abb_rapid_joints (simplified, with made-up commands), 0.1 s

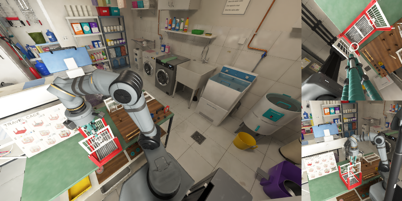R joints 15 -59 7 98 -26 89 -75, 429 174 342, 0 0 -100, 100 5 0, 9. Torso joints 846. Base. Camera 6 116 847, 59 -47 -66, -62 -78 0
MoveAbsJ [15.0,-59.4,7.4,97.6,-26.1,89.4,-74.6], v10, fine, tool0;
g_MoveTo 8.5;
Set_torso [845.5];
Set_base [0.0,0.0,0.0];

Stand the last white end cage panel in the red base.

MoveAbsJ [15.4,-59.8,7.6,98.8,-25.3,87.6,-73.9], v60, fine, tool0;
g_MoveTo 0.0;
Set_base [0.0,-0.1,0.0];
